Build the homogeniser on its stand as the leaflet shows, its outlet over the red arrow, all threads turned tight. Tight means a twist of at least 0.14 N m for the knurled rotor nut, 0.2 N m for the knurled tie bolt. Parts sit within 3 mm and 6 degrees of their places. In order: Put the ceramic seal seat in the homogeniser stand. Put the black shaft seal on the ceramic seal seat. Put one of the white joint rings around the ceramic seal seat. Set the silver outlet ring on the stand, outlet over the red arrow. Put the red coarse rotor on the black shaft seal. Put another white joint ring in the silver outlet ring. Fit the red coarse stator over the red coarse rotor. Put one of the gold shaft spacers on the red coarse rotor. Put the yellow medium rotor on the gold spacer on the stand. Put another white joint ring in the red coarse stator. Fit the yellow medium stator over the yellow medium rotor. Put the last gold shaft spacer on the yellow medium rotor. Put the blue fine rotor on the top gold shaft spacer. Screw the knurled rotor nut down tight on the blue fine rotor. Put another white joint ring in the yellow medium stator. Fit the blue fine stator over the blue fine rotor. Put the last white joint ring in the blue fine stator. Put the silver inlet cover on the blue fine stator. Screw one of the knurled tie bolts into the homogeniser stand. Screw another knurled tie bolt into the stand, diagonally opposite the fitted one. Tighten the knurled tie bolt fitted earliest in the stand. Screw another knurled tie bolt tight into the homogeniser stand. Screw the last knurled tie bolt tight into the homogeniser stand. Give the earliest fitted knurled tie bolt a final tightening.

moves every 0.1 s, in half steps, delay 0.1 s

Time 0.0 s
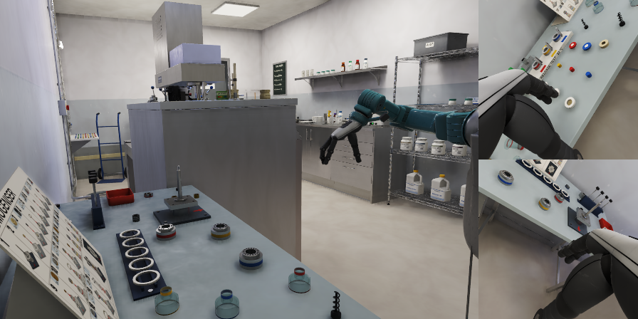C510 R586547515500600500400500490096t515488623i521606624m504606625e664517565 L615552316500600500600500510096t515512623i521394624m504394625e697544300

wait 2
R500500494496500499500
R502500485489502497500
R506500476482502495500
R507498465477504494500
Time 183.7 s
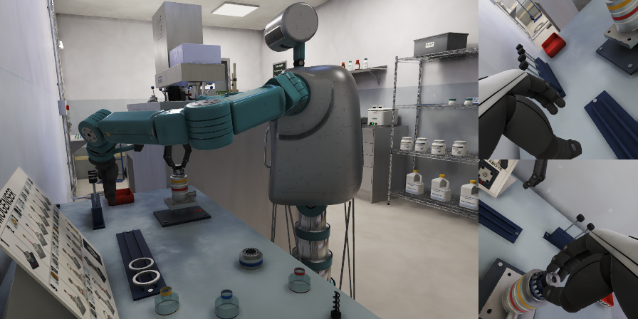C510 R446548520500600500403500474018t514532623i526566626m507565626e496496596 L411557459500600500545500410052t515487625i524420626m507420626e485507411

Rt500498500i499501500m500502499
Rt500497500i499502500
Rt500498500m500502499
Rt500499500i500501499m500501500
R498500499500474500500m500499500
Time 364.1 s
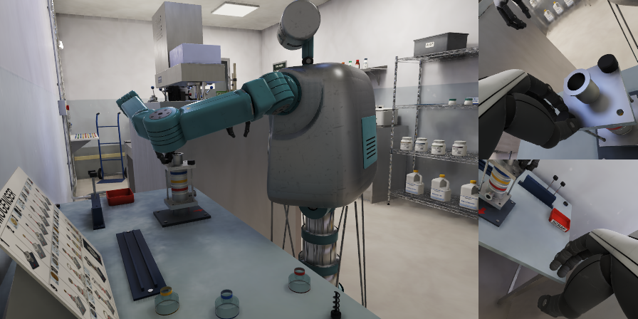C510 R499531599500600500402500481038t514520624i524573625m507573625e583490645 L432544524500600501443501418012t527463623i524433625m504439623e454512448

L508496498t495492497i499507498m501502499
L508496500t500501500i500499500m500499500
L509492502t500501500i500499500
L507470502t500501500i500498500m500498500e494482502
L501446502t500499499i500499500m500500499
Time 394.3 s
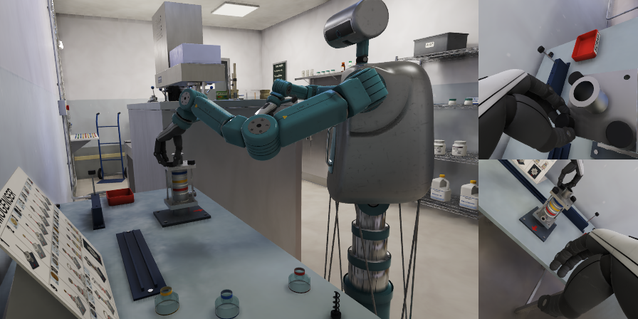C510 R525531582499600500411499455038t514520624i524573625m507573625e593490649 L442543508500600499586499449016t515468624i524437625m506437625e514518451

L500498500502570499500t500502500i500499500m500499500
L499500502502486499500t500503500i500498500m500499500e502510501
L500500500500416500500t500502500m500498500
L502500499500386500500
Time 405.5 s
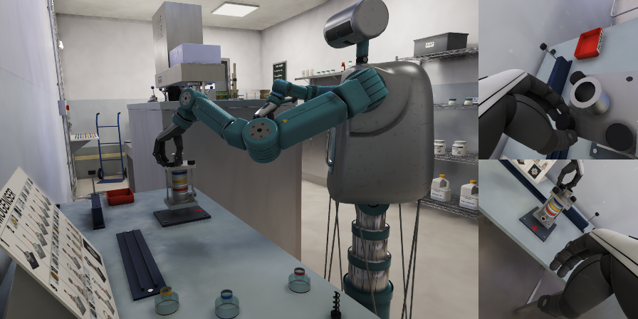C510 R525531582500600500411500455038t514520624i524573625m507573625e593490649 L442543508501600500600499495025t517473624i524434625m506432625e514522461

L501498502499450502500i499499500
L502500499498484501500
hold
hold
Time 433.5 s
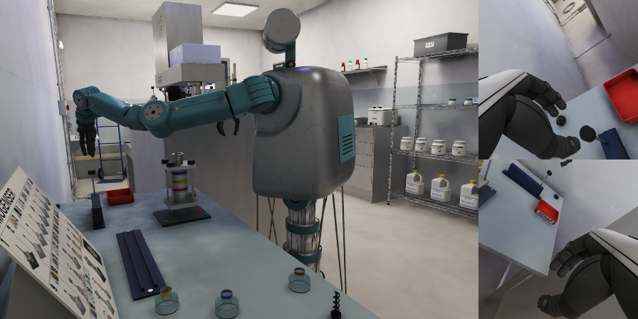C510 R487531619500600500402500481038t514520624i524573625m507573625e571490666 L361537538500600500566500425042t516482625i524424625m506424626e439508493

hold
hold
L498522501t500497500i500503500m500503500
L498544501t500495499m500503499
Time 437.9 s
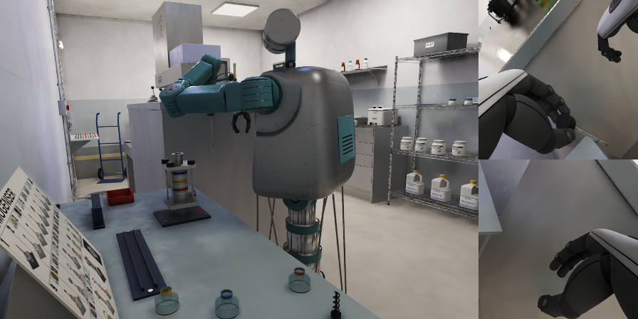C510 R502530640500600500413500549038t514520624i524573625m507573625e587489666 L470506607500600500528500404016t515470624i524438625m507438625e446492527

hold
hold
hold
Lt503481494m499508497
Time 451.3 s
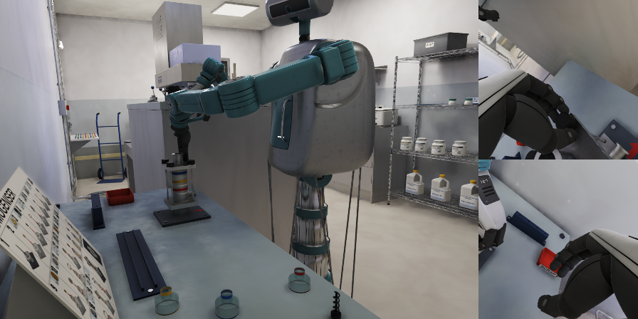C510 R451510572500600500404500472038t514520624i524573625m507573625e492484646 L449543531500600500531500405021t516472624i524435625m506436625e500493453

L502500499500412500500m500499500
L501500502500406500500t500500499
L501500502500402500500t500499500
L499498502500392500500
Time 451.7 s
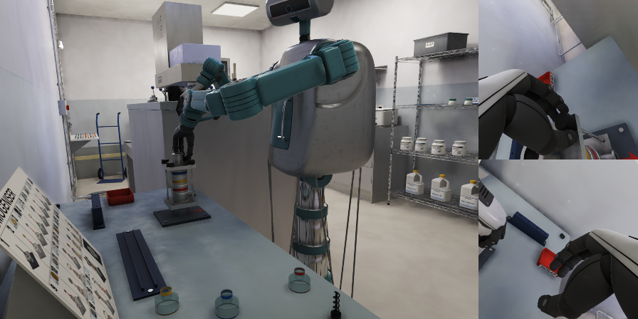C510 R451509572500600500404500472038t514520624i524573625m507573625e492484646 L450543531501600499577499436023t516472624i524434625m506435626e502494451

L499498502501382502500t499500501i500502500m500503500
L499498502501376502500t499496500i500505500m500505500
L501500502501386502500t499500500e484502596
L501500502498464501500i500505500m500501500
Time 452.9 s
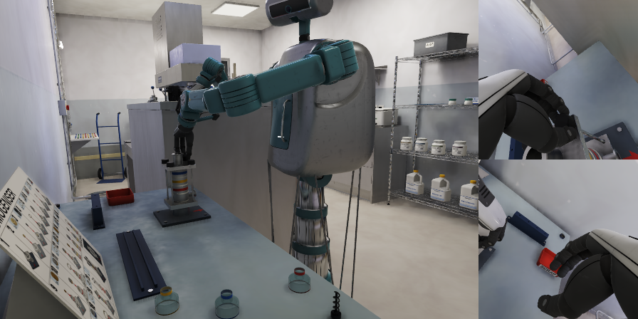C510 R451509572500600500404500472038t514520624i524573625m507573625e492484646 L450543532500600499557499418016t518469624i523437625m506438625e501492450

L498498499502560499500t499502500i500499500m500499500
L500500500502498499500t499502500i500499500m500498500
L502500499500444500500i500499500e507502479
L502500499500416500500t499501500e513526486
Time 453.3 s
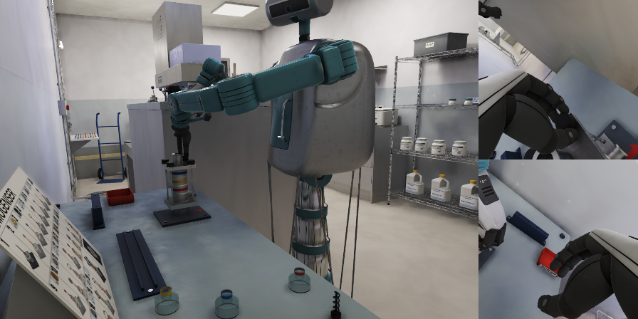C510 R451510572500600500404500472038t514520624i524573625m507573625e492484646 L449543531500600500538500407021t518472624i524435625m506436626e500491453

L501500502500406500500
L498500501500400500500t499500500
L499500502500392500500
L499500502500382500500t498498500i499501500m500503499
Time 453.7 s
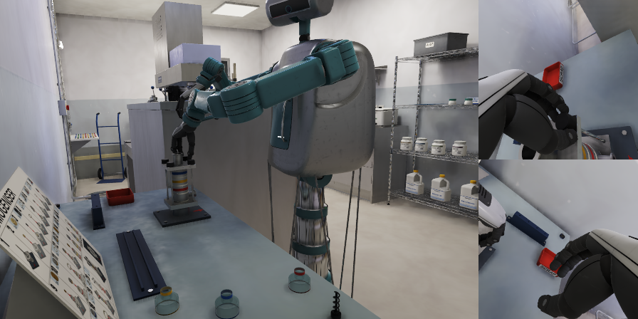C510 R451509572500600500404500472038t514520624i524573625m507573625e492484646 L449543531501600500587499452023t517472624i524434625m506435626e502496452

L499498502501376502500t498496500i499504500m500505499
L501498502499384502500t499500500e489510599
L501500502498464501500i500504500m500503500
L500500500498558501500t501495499i500501500m500502499
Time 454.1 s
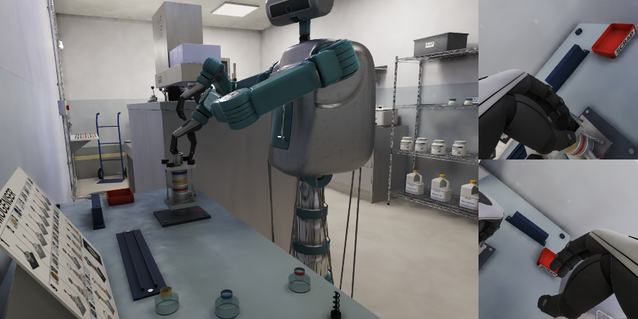C510 R451509572500600500404500472038t514520624i524573625m507573625e492484646 L449543532500600500597500525020t515473625i524438625m506438626e500500469

L501502498499610498500t502482495i499506498m500507497e508480410
L501500498500622500500t502471490i498511496m500512494
L500500500500616500500t502469487i498514494m499514493
L499500498500604500500t501470488i498515494m499515493
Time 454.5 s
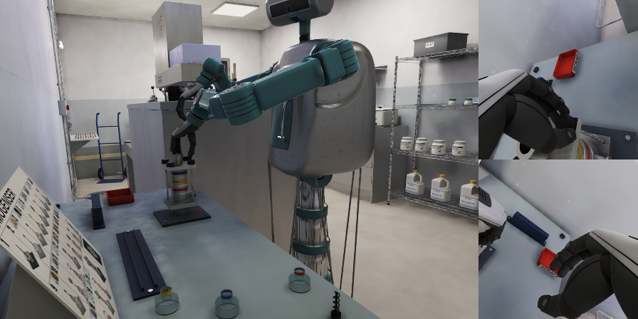C510 R451509572500600500404500472038t514520624i524573625m507573625e492484646 L450543532500600499585500447016t516470624i524438625m506439625e502496453

L499500498502596499500t500482494i499509497m499509496e495468483
L498498499502592499500t500498500i499501500m501502500
L498498499500590500500t500501500i499499500m501499500
L498498499500552500500t500502500i499498500m501498500
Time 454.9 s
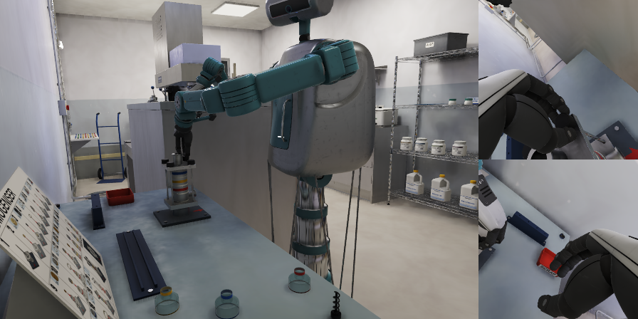C510 R451509572500600500404500472038t514520624i524573625m507573625e492484646 L449543532500600500541500409018t517470624i524436625m506438626e501492451

L500500500502484499500t499502500i500499500
L502500499499432498500t499502500i500499500m500498500e510510478
L502500499500414500500
L501500502500408500500t499500500
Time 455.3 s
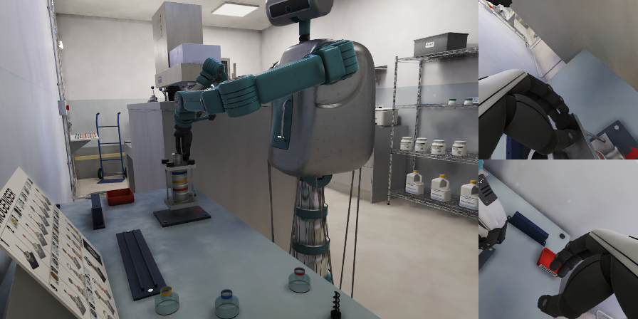C510 R451510572500600500404500472038t514520624i524573625m507573625e492484646 L450543531500600499555499416023t516473624i524434625m507435626e501493451

L499500502502404499500t500499500
L499500502500394500500
L501500502500384500500t499497500i500503500m500503500
L499498502501376502500t499495500i500505500m500506500
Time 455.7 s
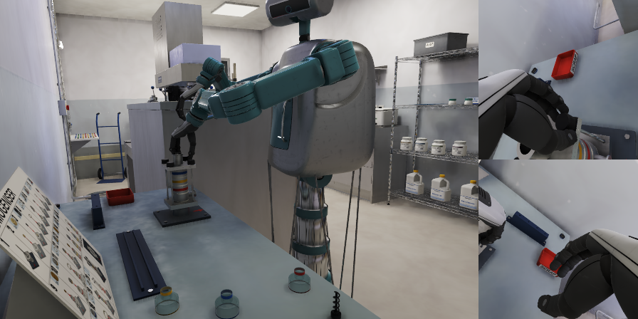C510 R451509571500600500404500472038t514520624i524573625m507573625e491484646 L450543531501600500599499484022t516472624i524434625m507436626e501498459

L499500502499390502500t499500500i500505500e485498592
L501500502498474501500t501498500i500501500m500501500
L500500500498564501500t503486496i499504498m499506497
L501502498499614498500t504475491i498509496m499510494
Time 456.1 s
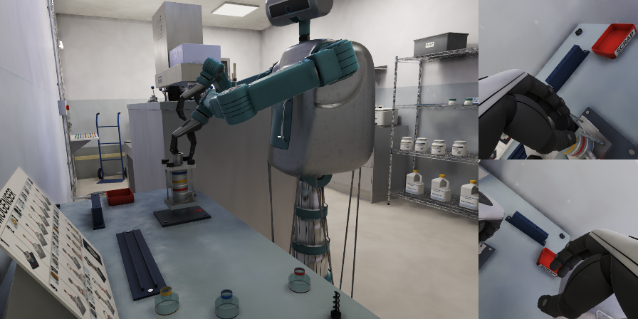C510 R451510572500600500404500472038t514520624i524573625m507573625e492484646 L449543532500600500600500506019t516472625i524438625m506438626e499497464

L501500498500622500500t502471489i498512496m499513494
L499500498500612500500t500472489i498513496m500513494
L498498499500600500500t500472489i498514495m500514493
L498498499502594499500t500483494i499509497m500509496e496468485
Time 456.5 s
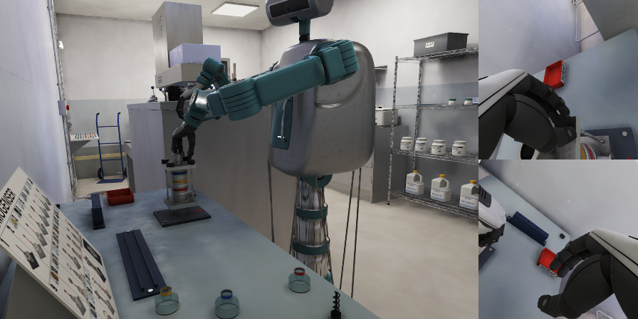C510 R451509572500600500404500472038t514520624i524573625m507573625e492484646 L450543532500600499574499433016t518469624i524438625m507438625e501493451

L498498499502590499500t500497499i500501499m499502499
L498498499502586499500t500501500i499499500m499499500
L498498499502556499500t500501500i499498500m499499500
L498498499502492499500t499502500i499498500m500498500
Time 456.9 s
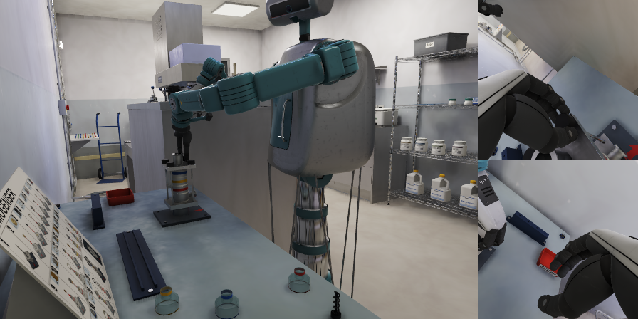C510 R451509572500600500404500472038t514520624i524573625m507573625e492484646 L449543532500600500530500404019t519471624i524436625m506437625e500491452

L500500500500438500500i500499500e509504479
L502500499500414500500e515528485
L502500501500406500500
L498500501500408500500
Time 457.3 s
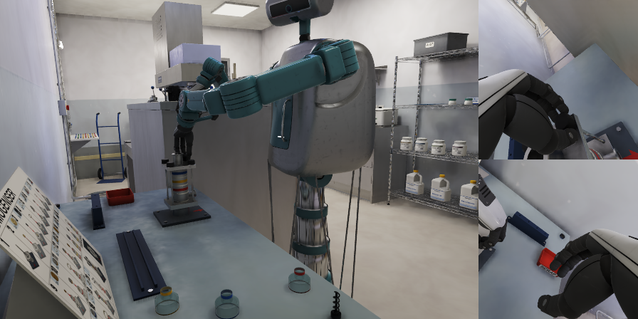C510 R451509571500600500404500472038t514520624i524573625m507573625e492484646 L450543531500600500566500425022t518472624i524434625m506435626e501493451

L496498501501438502500
hold
L500500500t500499500
L500500500500500500500
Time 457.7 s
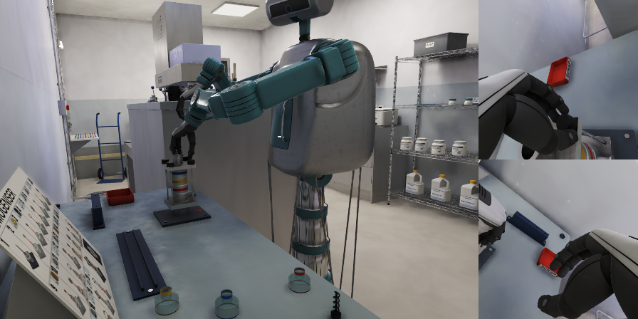C510 R451509572500600500404500472038t514520624i524573625m507573625e492484646 L449543531500600500588500453023t518473624i524434625m506435626e502497453

hold
hold
L500502500499452498500t500498500
L500502500499402498500t498500500i500502500m501503500
L501500504500378500500i500505500m501505500
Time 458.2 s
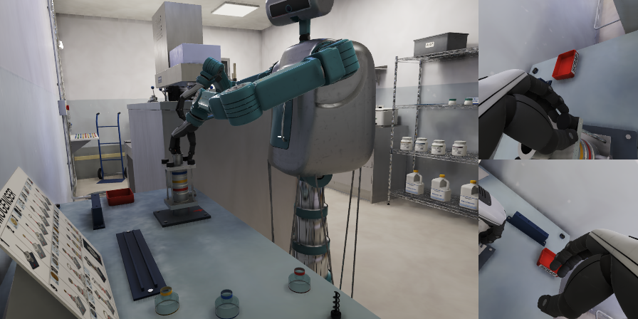C510 R451509571500600500404500472038t514520624i524573625m507573625e492484646 L449543531501600500599499484022t517472624i524435625m506436626e501499459

L501498504499390502500e485506594
L501500502499472502500t499499500i500503500m500501500
L500500500498564501500t500488497i499504498m499506497
L501500496500614500500t502476492i498509496m499511494e511478407
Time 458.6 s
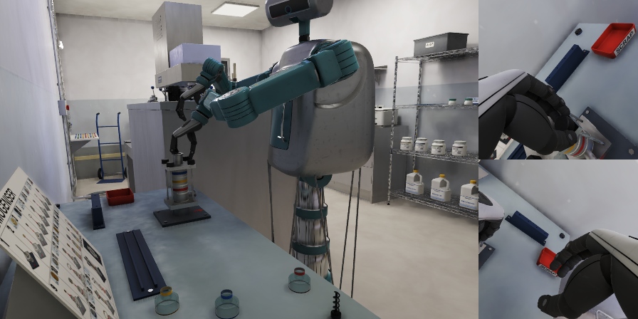C510 R451510572500600500404500472038t514520624i524573625m507573625e491485646 L449543532500600500599500516020t516473625i524438625m507438626e499500469

L501500498500622500500t503468488i498513495m499514493
L499498498500614500500t501471488
L499498498502604499500t500472489i498515495m499515494
L499498498502596499500t500484495i498508498m500508497e495470483
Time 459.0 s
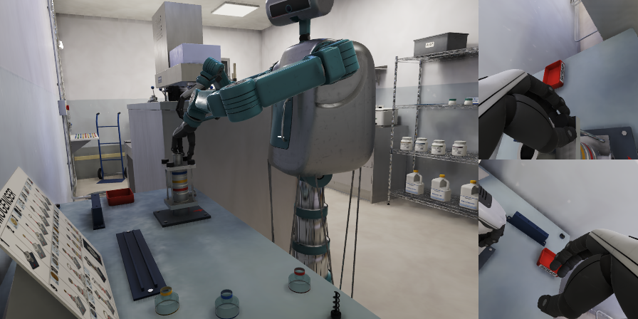C510 R451509572500600500404500472038t514520624i524573625m507573625e492484646 L450544532501600499573499431015t518469624i525439625m506439625e502494451

L497498497502592499500t500499500i499501500m500501500
L497498497502588499500t500501500i499499500m501499500
L498498499502546501500t499502500i500499500m500499500
L500500500500478500500t499502499i500499499m500498499
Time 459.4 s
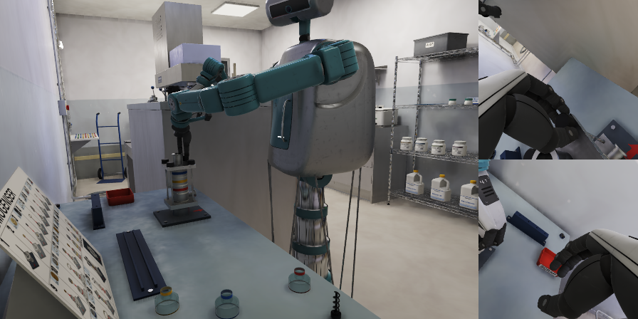C510 R451510572500600500404500472038t514520624i524573625m507573625e492484646 L449543532500600500527500404020t519471624i524436626m506437626e500492453

L502500499500430500500e515524481
L500498500500410500500e520540488
L500500500500404500500
L498500501500400500500t500499501
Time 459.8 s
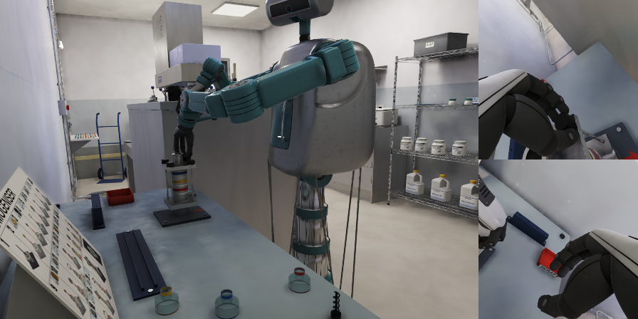C510 R451509572500600500404500472038t514520624i524573625m507573625e492484646 L450543531501600500575499434022t518472623i524435625m506435625e502497452

L498500501501390502500
L499498502501380502500t497499501i499498501m501503501
L499498502500376500500t497501500m501504500e487516599
L499500502498404501500m501505500e484496584
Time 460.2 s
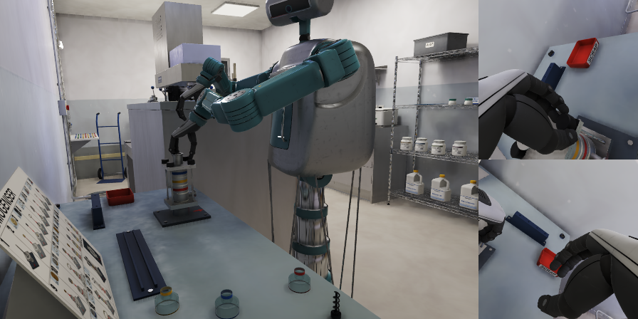C510 R451509572500600500404500472038t514520624i524573625m507573625e492484646 L449543531501600501599499511023t515473625i524433626m506437626e501502465

L501500502498494501500t500491498i500504499m500502498
L500500500498578501500t502479494i499510497m499507496
L501500498500618500500t504469488i498515495m499512493e511478407
L499500496500622500500t502470488m499514494
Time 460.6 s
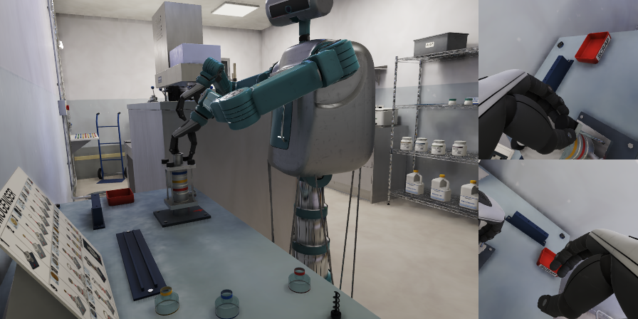C510 R451509572500600500404500472038t514520624i524573625m507573625e492484646 L450543532500600500600500491017t517470624i523437624m506438625e501501463

L498500499500612500500t501472489i498512496
L498498499500602500500t500474490
L498498499502596499500t500487496i499506498m500506497e492468488
L497498497502592499500t500501500i501500500m501500500
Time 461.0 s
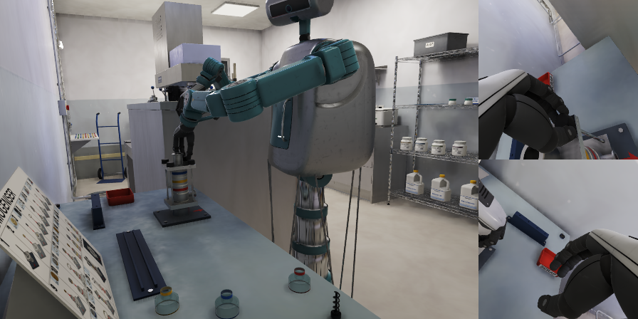C510 R451510572500600500404500472038t514520624i524573625m507573625e492484646 L450543532500600499558499418016t518469624i523437625m506438625e501493451

L498498499502584499500i500499500m500499500
L498498501502530501500t499502500i500499500m500499500
L500500500502462499500e508508485
L500500500500420500500e512514478
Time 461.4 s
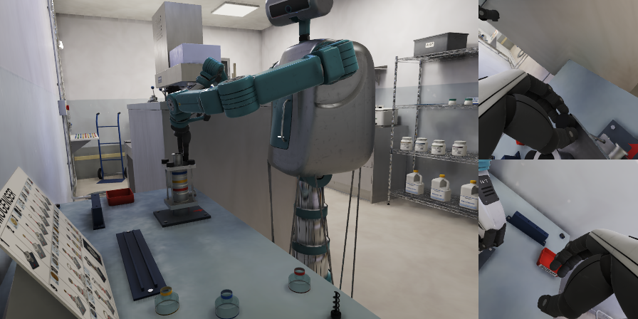C510 R451509572500600500404500472038t514520624i524573625m507573625e492484646 L449543531500600500540500408021t518471624i524434625m506436625e501493452

L500500500500408500500i500501500
L500500500500406500500
L498500501500398500500m500501499
L499500502500386500500
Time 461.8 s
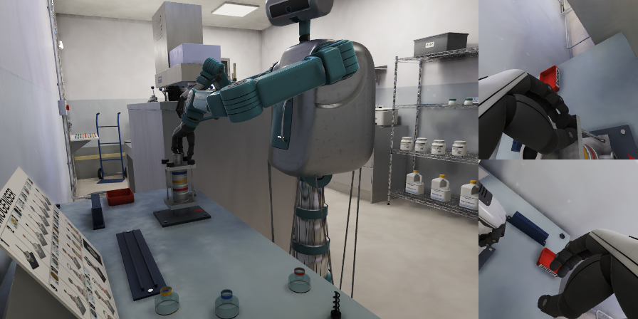C510 R451509572500600500404500472038t514520624i524573625m507573625e492484646 L450543531501600500584499445021t518471624i524434625m506436625e502496451

L499498502501378502500t497501500i500499500m500504500
L499500502499374502500m500503501e485512602
L499500502498428501500t498501500
L501498502498524501500t501494499i500502500m500500499
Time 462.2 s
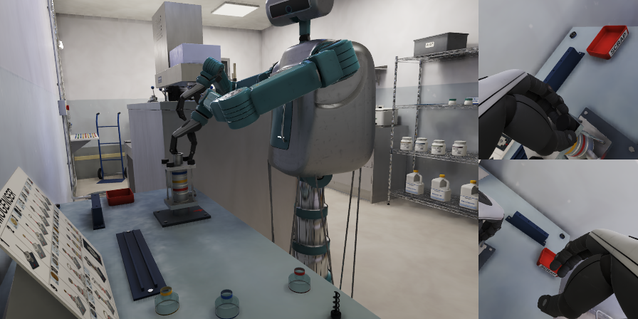C510 R451510572500600500404500472038t514520624i524573625m507573625e491484646 L449543532500600500596500527023t515474624i524434625m506438626e499500469

L501500498500594500500t503482495i499508498m500506496e506480419
L501500498500620500500t504472490i498513496m500511494
L499500498500618500500t502472489i498512496m500513494
L498498499500606500500t500473490i498513496m499514494
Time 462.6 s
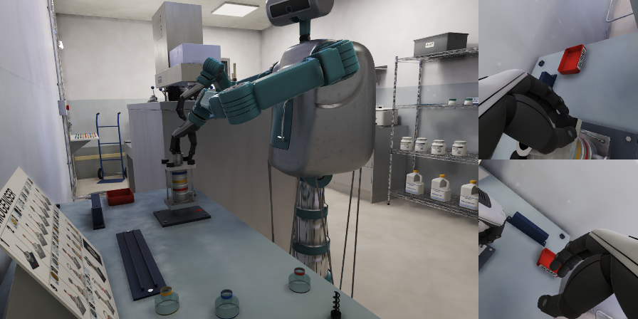C510 R451509571500600500404500472038t514520624i524573625m507573625e491484646 L450543532500600499593500464016t519469623i523437625m506438624e501497457

L498498499502598499500t499477492i499511497m499512495
L498498499502592499500t499490497i499505499m500505498e492470494
L498500499502588499500t500501500i500499500m501500500
L498498501502578499500t500502500m501499500
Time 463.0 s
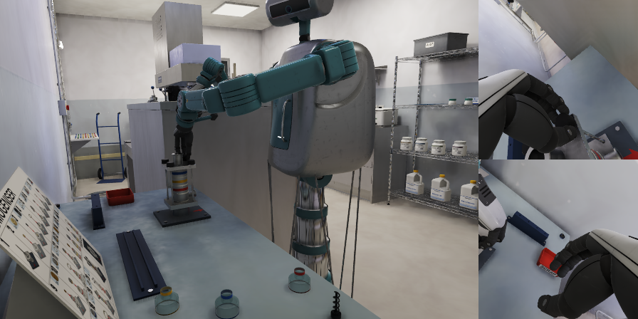C510 R451509572500600500404500472038t514520624i524573625m507573625e491484646 L450543531500600499542499409017t519469624i524436625m506437625e500491452

L498498501502524499500
L500500500500458500500e508508485
L502500499500420500500e517528481
L500500500500408500500
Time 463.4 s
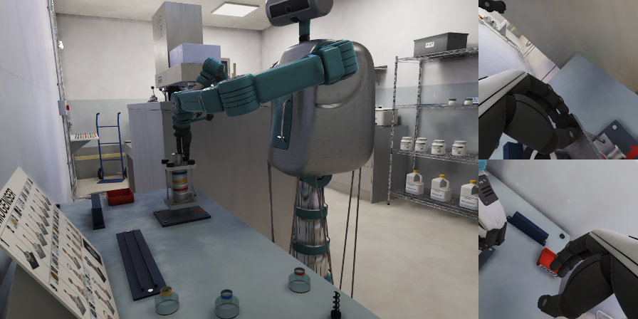C510 R451509572500600500404500472038t514520624i524573625m507573625e492484646 L450543531500600500553500415021t519471624i524435625m506436625e501494451

L498500501500404500500t500499499m500501499e508530512
L498500501500398500500
L501500502501386502500m500501499
L499500502499378502500t498491498i499504499m500503499
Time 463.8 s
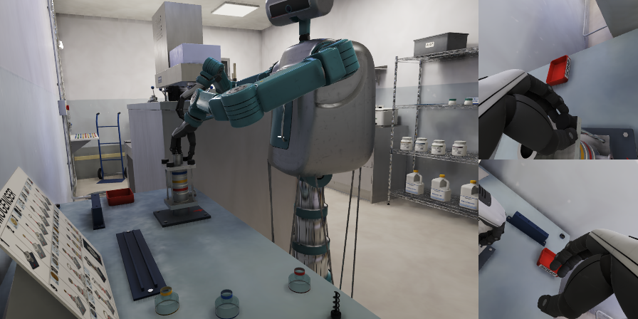C510 R451509572500600500404500472038t514520624i524573625m507573625e492484646 L449543531501600500593499463021t518472623i524435625m506437624e502499454

L499500504498374501500t499480494i499509497m500508497e483508602
L499498502498428501500t502471489i498513496m499512495
L498498501499524502500
L498498499500596500500t506472489m499512495e506480419
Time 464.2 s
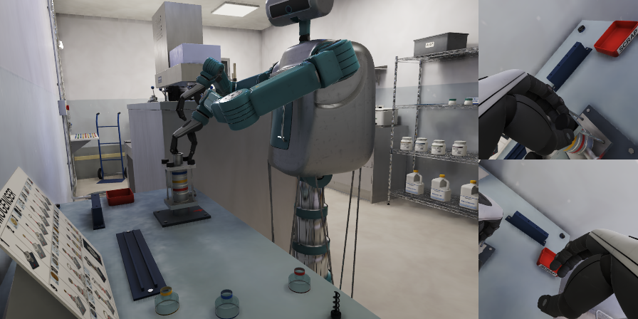C510 R451510572500600500404500472038t514520624i524573625m507573625e491484646 L450543532500600500597500524017t514470623i523437624m506438624e500502470

L498498499500622500500
L498498499500620500500i499512496
L498500501500610500500t503473489
L498500501502600499500t502478492i499511496m500509496e497468474
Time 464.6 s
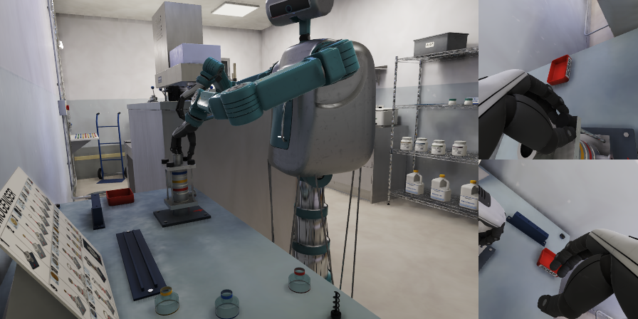C510 R451509572500600500404500472038t514520624i524573625m507573625e492484646 L450543531500600499584499446016t518469623i524436625m506439624e502497454

L498498501502596499500t500492498i499504499m500503499
L498498501502592499500t500501500i499499500m500499500
L499498502502572501500t499502500i499499500m500499500
L501500502501510502500m500499500
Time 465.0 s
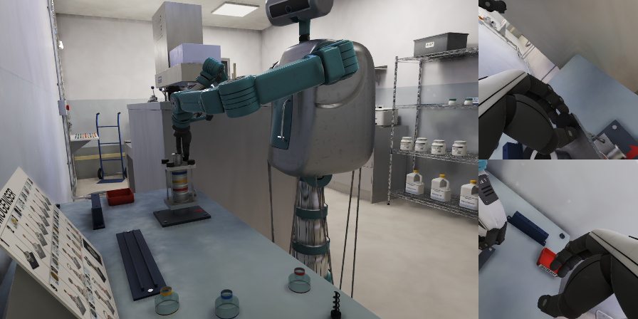C510 R451510572500600500404500472038t514520624i524573625m507573625e492484646 L449543532500600500528500404020t518471624i523435625m505438624e500493454

L502500499498446501500m500499500e509504481
L502500499500414500500
L500500500500406500500
L500500500500404500500
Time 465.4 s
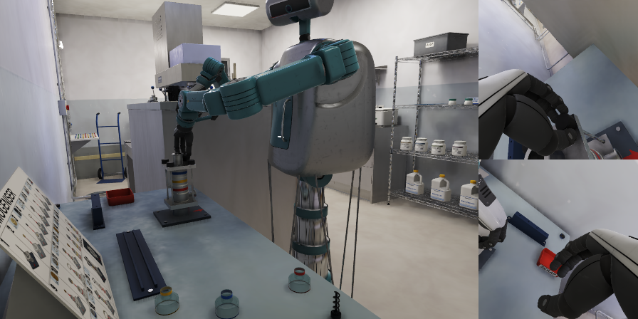C510 R451509572500600500404500472038t514520624i524573625m507573625e492484646 L450543531500600500564500423021t517471623i523434625m505436624e502494451

L498500501500394500500
L499498502501382502500t498501501i501498500m501499501
L499498502501376502500t498503501m501502501
L501500504500382500500m501503501e485506600
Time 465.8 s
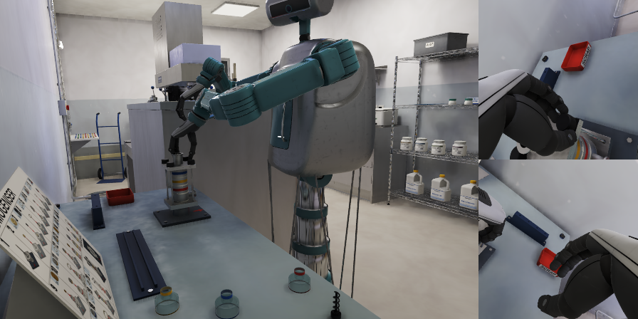C510 R451509571500600500404500472038t514520624i524573625m507573625e492484646 L449543531500600500600500491023t516473624i524433625m506436625e501498458

L501500502498456501500t500501500m500504500e486482537
L500498500496550501500t501491498i499503499m500503498
L501500496498606501500t502479494i499509498m499508496
L503500497500620500500t503470489i498514496m499512494e513474413
